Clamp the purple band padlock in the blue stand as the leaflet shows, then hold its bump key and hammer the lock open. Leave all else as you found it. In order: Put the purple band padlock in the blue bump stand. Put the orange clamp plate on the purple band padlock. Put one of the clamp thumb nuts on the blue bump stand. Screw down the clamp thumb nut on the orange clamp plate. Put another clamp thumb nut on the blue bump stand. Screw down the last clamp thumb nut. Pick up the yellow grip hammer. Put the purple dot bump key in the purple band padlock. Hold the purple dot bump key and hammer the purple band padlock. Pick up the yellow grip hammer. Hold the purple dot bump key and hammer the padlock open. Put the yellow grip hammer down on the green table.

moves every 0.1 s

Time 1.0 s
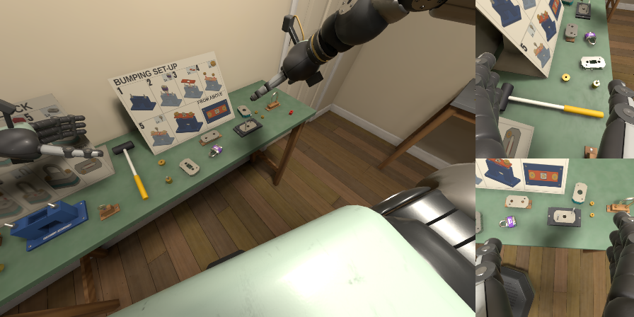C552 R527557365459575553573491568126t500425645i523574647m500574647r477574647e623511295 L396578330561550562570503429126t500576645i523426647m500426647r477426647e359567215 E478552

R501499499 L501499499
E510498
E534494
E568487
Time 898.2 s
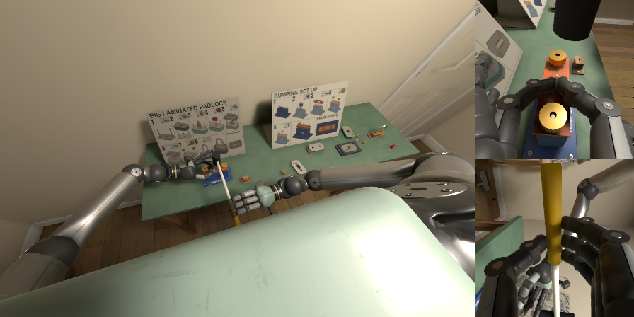C558 R498643288406506467498401486012t500484645i523515645m500514646r477512646e625585295 L473661338591531528529504404000t500509643i523422645m500495644r477422645e389611249 E484558

L500500500500510500500
L500500501500510499500
L500499499
L500499498500501500500
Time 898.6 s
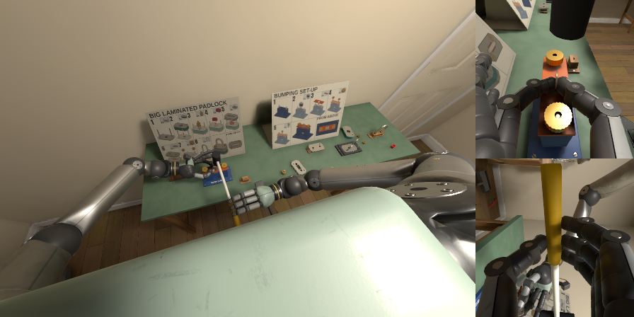C558 R498643288406506467498401486012t500484645i523515645m500514646r477512646e624586294 L472661337594530518518503402000t500509643i523422645m500496644r477422645e390608255 E484558

hold
hold
L501500499500503500500
L500499499500506500500
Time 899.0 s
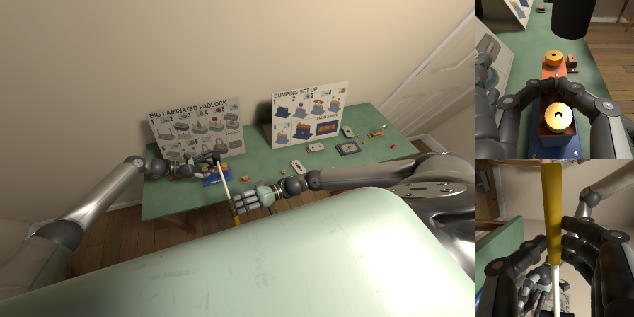C558 R498643288406506467498401486012t500484645i523515645m500514646r477512646e625585295 L472661338594530515515503401000t500509643i523422645m500496644r477422645e390608257 E484558

L500499499500505500500
hold
hold
hold
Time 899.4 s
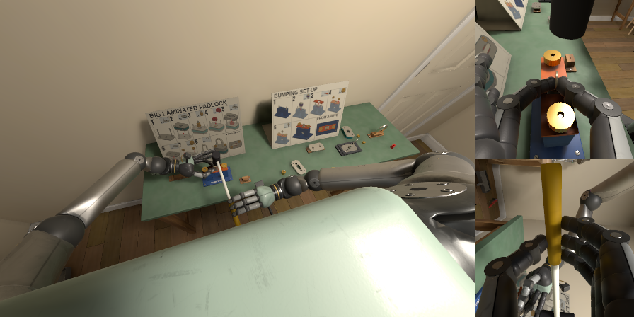C558 R498643288406506467498401486012t500484645i523515645m500514646r477512646e624585294 L472661338594530512512503401000t500509643i523422645m500496644r477422645e391606260 E484558

L500499499500502500500
Rt500523489i500489496r500491497 L500499499500504500500
hold
hold
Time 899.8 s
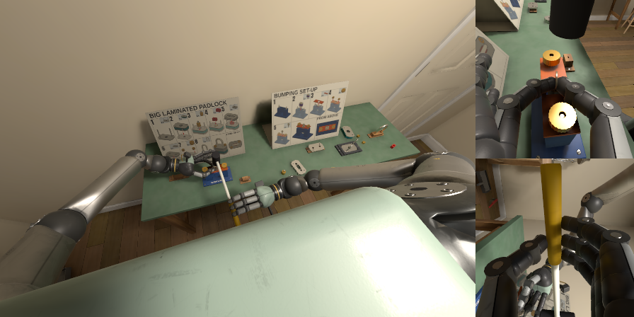C558 R498643288406506467498401486012t500484645i523515645m500514646r477513646e624585294 L472661338595530509509503400000t500509643i523422645m500496644r477422645e392605263 E484558

hold
R501475500508500501500
R499448501517499503500
R489419502527499507500
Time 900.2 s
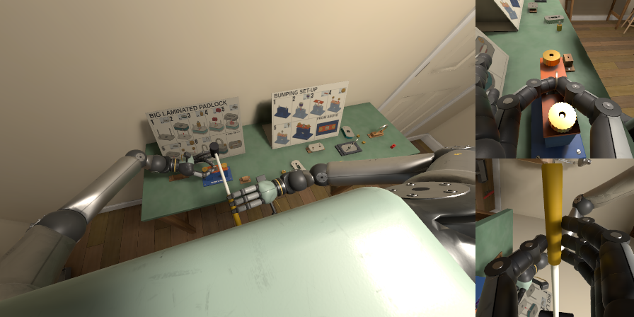C558 R497628289406509468501405470012t500484645i523515646m500514646r477512646e628579294 L472661338595530509509503400000t500509643i523422645m500496644r477422645e391605263 E484558

R479413500529500509500
R486474496509500503500e498496506
R498548494485500496500e487525508
R508587501471500492500r500488495
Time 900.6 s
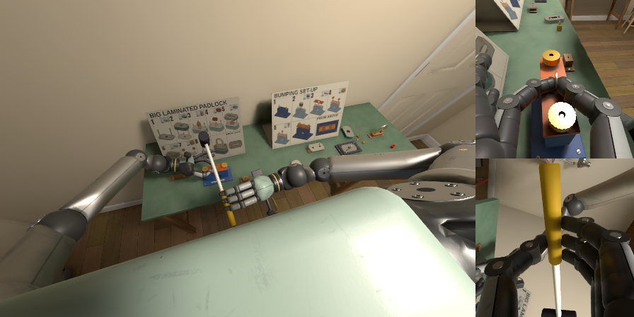C558 R493627288406509468502405468012t500484645i523514645m500514646r477513647e628576296 L473661338595530509509503400000t500509643i523422645m500496644r477422645e392605263 E484558

R513601507467500489500
R515591509470500489500
R521521503493500497500
R528441497520500506500i500492497r500486495
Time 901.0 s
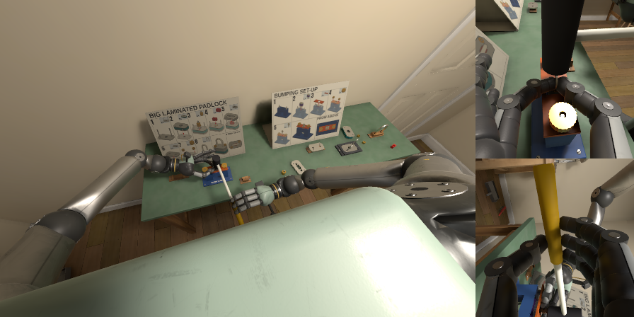C558 R502648291407508465495400492012t500484645i523515645m500514646r477513646e622589295 L472661337595530509509503400000t500509643i523422645m500496643r477422645e392605262 E484558

R513443493519500505500
R486493491502500500500i500488496r500492497
R478519494494500498500
R488511499
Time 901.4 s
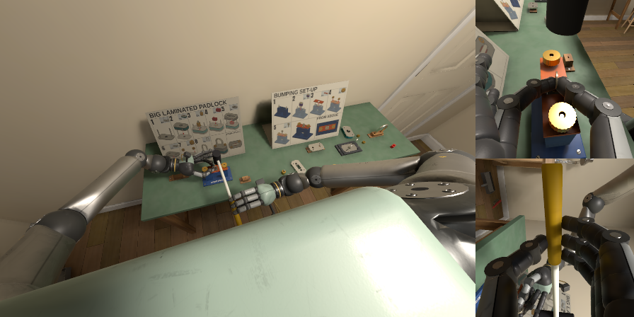C558 R498643289406509466496401485012t500484645i523515646m500514646r477513646e625584295 L472661338595530509509503400000t500509643i523422645m500496643r477422645e392605263 E484558

R498502499500500500500
hold
hold
hold
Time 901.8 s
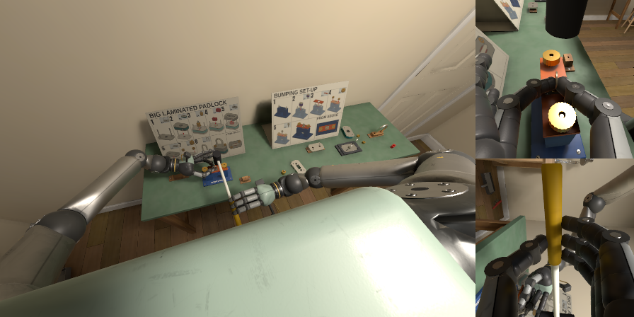C558 R498643289406509466496401486012t500484645i523515646m500514646r477513646e625584295 L472661338595531509509503400000t500509643i523422645m500496644r477422645e391605263 E484558

R493476499508499502500
R487448498518499505500e508477504
R486418501528500508500
R490411504530500510500
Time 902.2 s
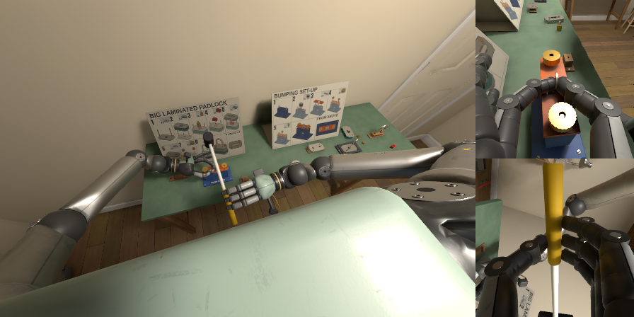C558 R494617290406511468504410457012t500484645i523515646m500514646r477513646e629575295 L472661338595530509509503400000t500509643i523422645m500496644r477422645e392605263 E484558

R496470498510499504500
R502547494485500496500
R503589499471500491500i500490496r500488495
R503604505466500489500e468553510
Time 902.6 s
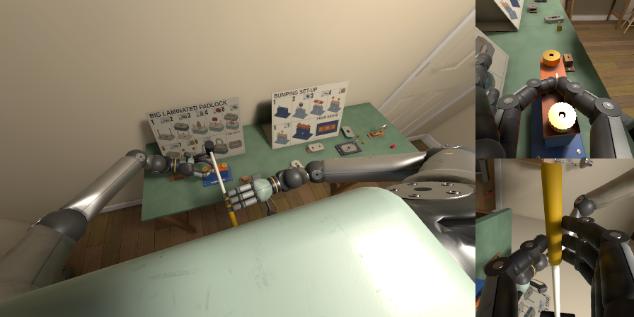C558 R494637290407510465498402479012t500484645i523515646m500514646r477513646e626581296 L472661338595530509509503400000t500509643i523422645m500496643r477422645e392605263 E484558

R505590506470500490500
R515518501494500497500
R526438497521500506500
R514440493520500505500
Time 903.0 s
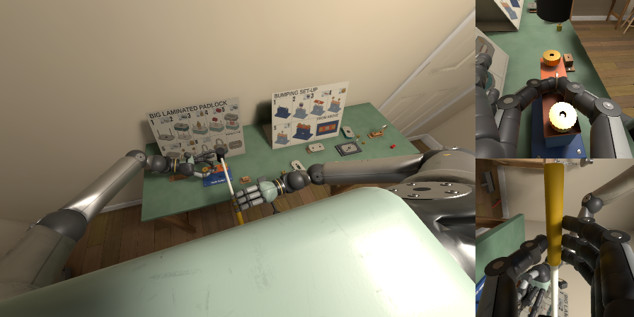C558 R502637291407510466498402479012t500484645i523515646m500514646r477513646e626582295 L472662337595530509509503400000t500509643i523422645m500496643r477422645e392605263 E484558

R487497492502500500500i500487495m500489496r500491497
R477526495492500498500
R485517498494500498500
hold
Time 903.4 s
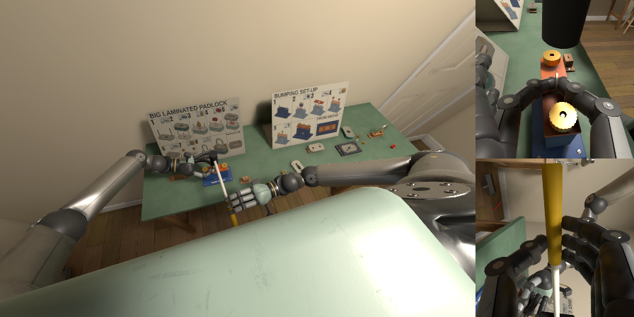C558 R495643289407510465495401486012t500484645i523515646m500514646r477513646e623586296 L473661337595530509509503400000t500510643i523422645m500496643r477422645e392605263 E484558

hold
hold
hold
hold
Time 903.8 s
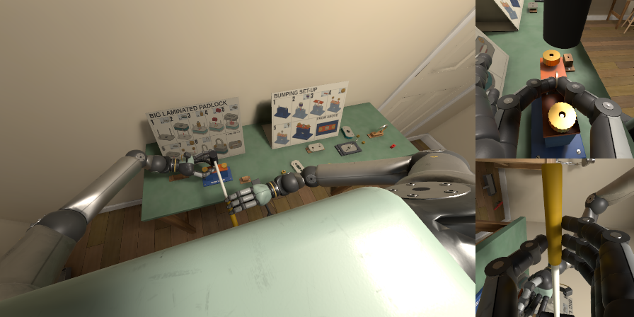C558 R495643289407510465495401486012t500484645i523515646m500514646r477513646e623586296 L472661338595530509509503400000t500509643i523422645m500496643r477422645e392605263 E484558

R500499500
hold
hold
R500495498502500501500
R499476495509500503500
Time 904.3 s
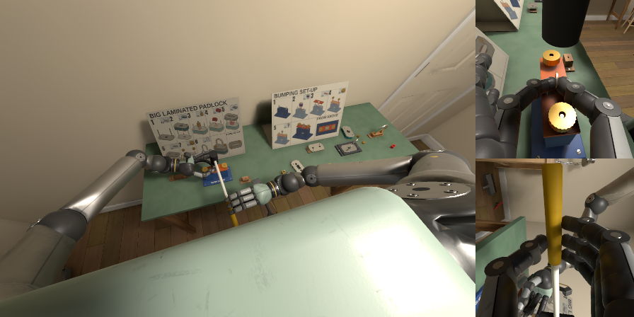C558 R495643289407510465495401485012t500484645i523515646m500514646r477513646e623586296 L472661338595530509509503400000t500509643i523422645m500496643r477422645e392605263 E484558

R498451493517500506500
R494417497527500509500
R491407502531500510500
R495469498511499504500e503487503
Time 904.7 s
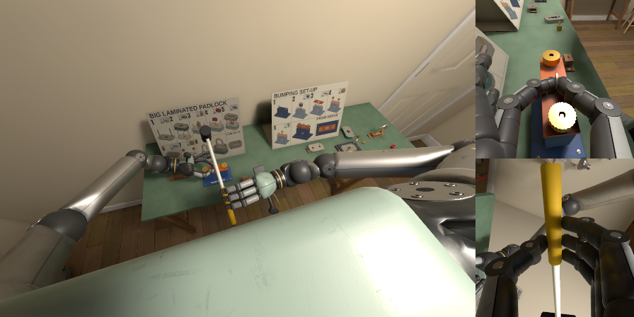C558 R493612289406511469506413452012t500484645i523515646m500514646r477513646e631571294 L472661338595530509509503400000t500509643i523422645m500496643r477422645e392605263 E484558

R501545494486499496500e489522507
R504589499471500491500i500491497r500488495e478545508
R504602504466500489500e470553508
R507595504469500489500e469548506
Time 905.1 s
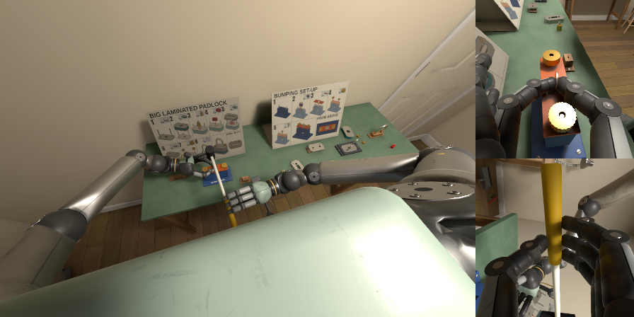C558 R494643289407510464496401485012t500484645i523515646m500514646r477513646e622586297 L472661338595530509509503400000t500509643i523422645m500496643r477422645e392605263 E484558

R519527502491500496500i500488496r500490496e499503499
R531459499514501504500
R524432497523501507500i500491497r500487495
R505442496519500506500i500487495r500491496
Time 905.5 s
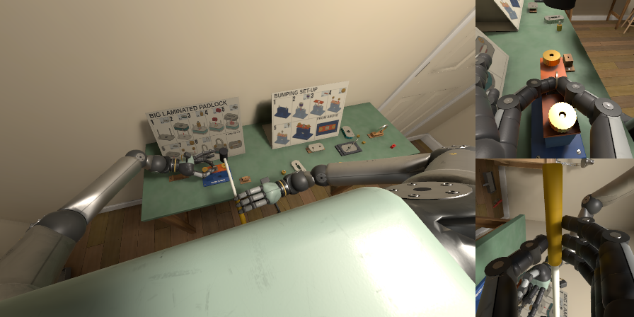C558 R504637290407510466497402479012t500484645i523516646m500514646r477513646e629577294 L472661338595531509509503400000t500509643i523422645m500496643r477422645e391605263 E484558

R483491495503499501500
R470538494488500496500
R476538495487500496500
R492513497
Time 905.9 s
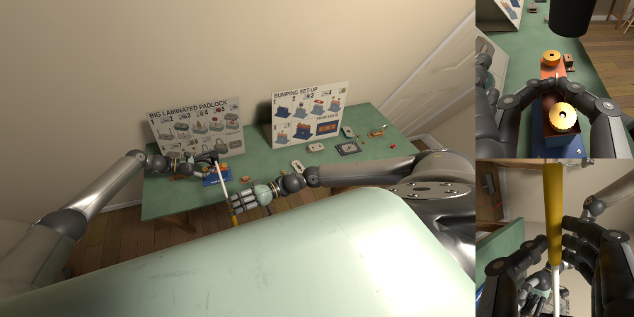C558 R495642288407510464495401485012t500484645i523515646m500514646r477513646e623586296 L473661338595530509509503400000t500510643i523422645m500496643r477422645e392605263 E484558

hold
hold
hold
hold
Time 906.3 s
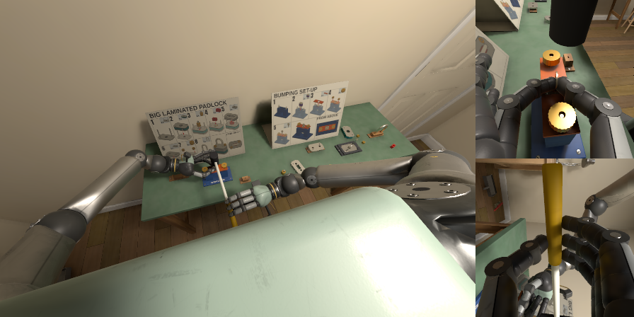C558 R495643287407510464495401486012t500484645i523515646m500514646r477513646e623586296 L472661338595531509509503400000t500510643i523422645m500496643r477422645e391605263 E484558

R500476501509499503500
R500449501517498506500
R494420503527498509500
R488413502529499510500
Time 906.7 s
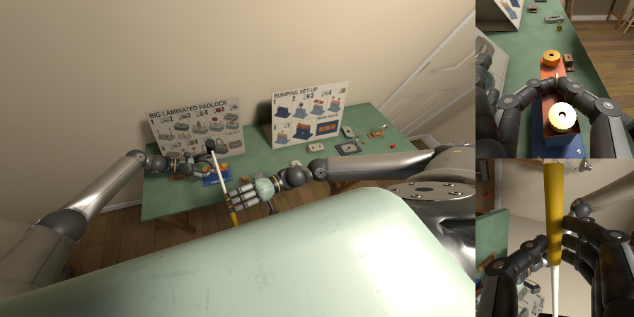C558 R494623289407511465503407464012t500484645i523516646m500514646r477513646e628576295 L472661338595530509509503400000t500509643i523422645m500496643r477422645e391605263 E484558

R492472497510500504500e501490504
R500546495485500496500
R505587501471500491500
R506599505467500489500
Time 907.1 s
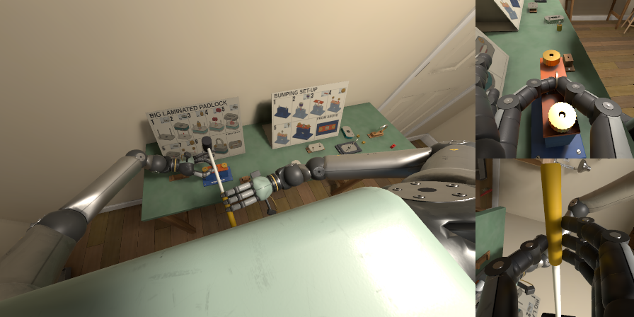C558 R493632289407510464500404473012t500484645i523515646m500514646r477514646e625581297 L472661338595530509509503400000t500510643i523422645m500496643r477422645e392605263 E484558

R508595506469500489500
R521528503492500497500
R536449501517500505500i500491496r500486495
R523439496520500505500
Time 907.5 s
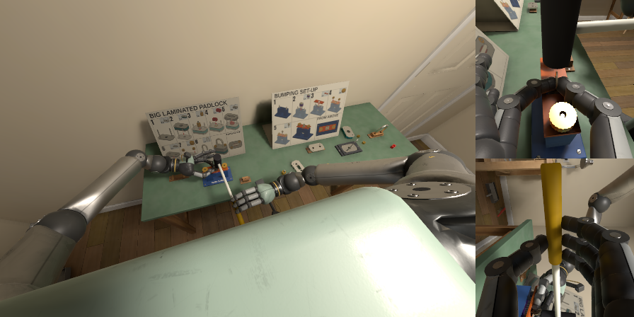C558 R503644291408509462496401487012t500484645i523516646m500514646r477513646e626582295 L473661337595530509509503400000t500510643i523422645m500496643r477422645e392605262 E484558

R485487490505500501500i500487495r500491497
R467517491495500499500e479529513
R478513496495500499500
hold
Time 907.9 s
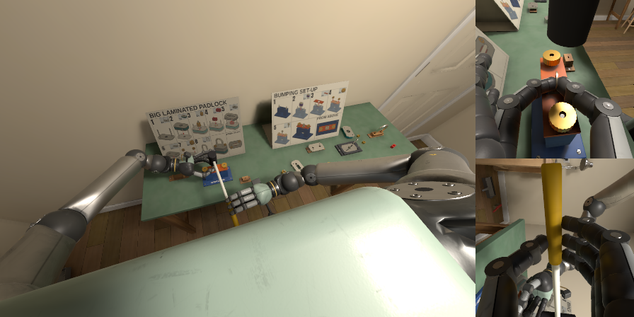C558 R496643289408509462496401486012t500485645i523515646m500514646r477513646e623585297 L473661338595530509509503400000t500510643i523422645m500496643r477422645e392605263 E484558

hold
R501499497
hold
hold
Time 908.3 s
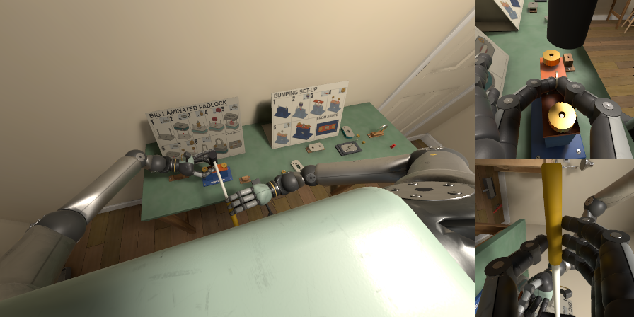C558 R496643288408509463496401486012t500485645i523515646m500514646r477513646e622585298 L472661338595531509509503400000t500510643i523422645m500496643r477422645e391605263 E484558

hold
hold
hold
R503476501508501503500
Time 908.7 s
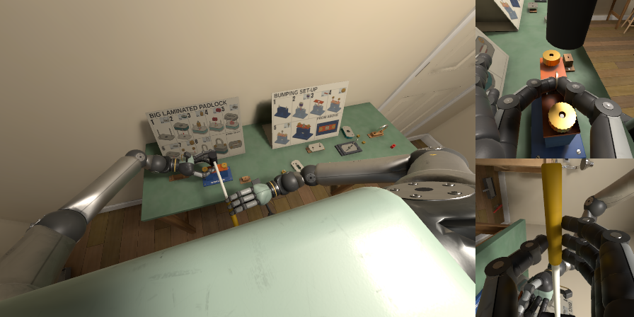C558 R496642288408509463496401485012t500484645i523515646m500514646r477513646e622585297 L472661338595530509509503400000t500510643i523422645m500496643r477422645e392605263 E484558

R504449504517502506500
R494421504526501509500
R484415501528500509500
R488473496509500503500
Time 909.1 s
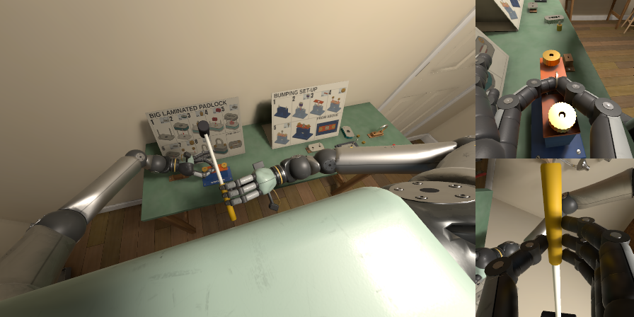C558 R493612291406511468506412453012t500485645i523515646m500514646r477514647e630572295 L472661338595530509509503400000t500509643i523422645m500496643r477422645e391605263 E484558

R498546494486500496500
R507588500472500491500i500490496m500488495r500488495e478541508
R511601507467500489500e471547509
R513593509470500490500e470544506
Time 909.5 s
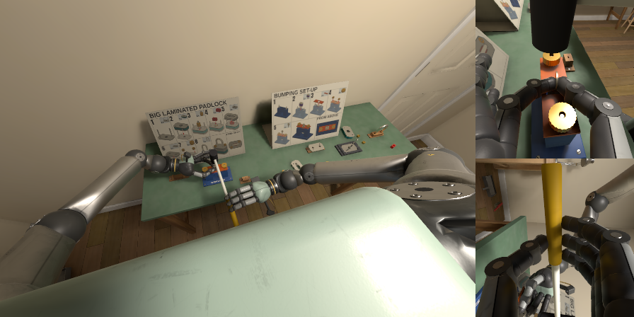C558 R496649292407509463493400493012t500485645i523515646m500514646r477513646e622586298 L472661338595530509509503400000t500510643i523422645m500496643r477422645e391605263 E484558

R525527504491500497500
R536451500516500504500i500492497r500486495
R527423497525501506500
R508434495522500507500i500487496r500491497 L501499498500501500500
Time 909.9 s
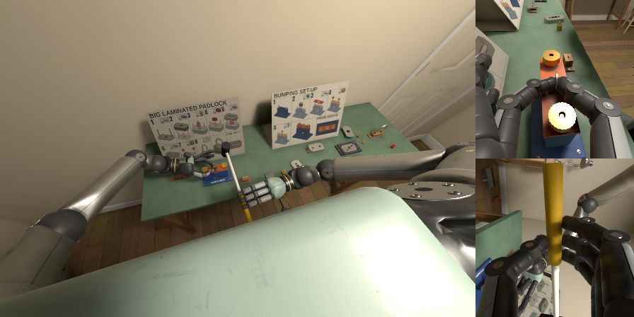C558 R507633292407511466498403475012t500485645i523516646m500514646r477513646e629574294 L472661338595531509509503400000t500509643i523422645m500496643r477422645e391605263 E484558

R484489494504500502500 L501500500500508500500
R467541494486500496500 L501500501500516500500
R473545495485500495500 L501499502500513500500
R490518498494500498500 L500499501
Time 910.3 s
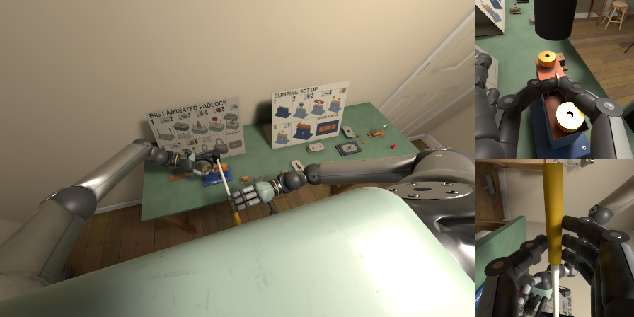C558 R498643290407510464495401486012t500484645i523515646m500514646r477513646e624584295 L473661338595530495494503400000t500511643i523422645m500498643r477422645e397598275 E484558

hold
R499499496 Lm500524485
L500500498500500500500
R499499501501500500500 L501500496500492500500
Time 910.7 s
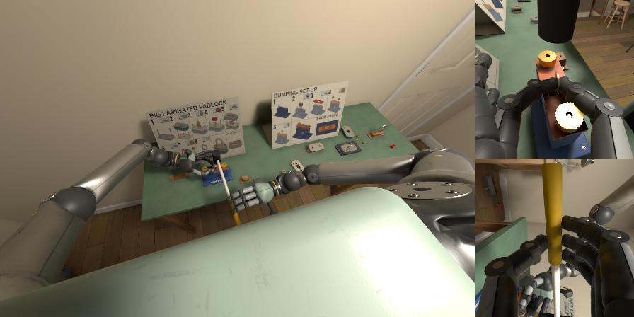C558 R497643290407510464495401487012t500484645i523515646m500514646r477513646e623585296 L473661338595531497496503400000t500511643i523422645m500498643r477422645e397599276 E484558

R500499500 L501500494500482500500
L500500492500476500500
L500500492500475500500
L500499495500487499500
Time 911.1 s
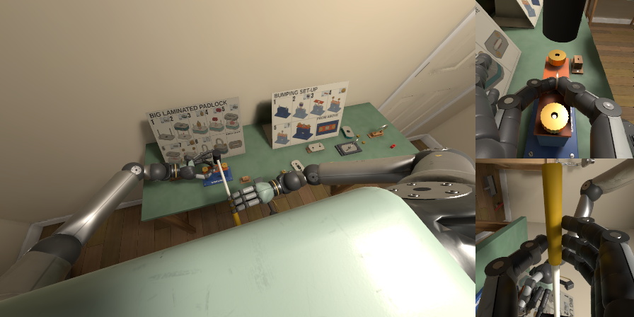C558 R498643290407510464495401486012t500484645i523515646m500514646r477513646e624584297 L473661337591531528528503404000t500509643i523422645m500496644r477422645e390611250 E484558

L500500498500503499500m500526483
L500500500500508500500
hold
L500499498500501500500
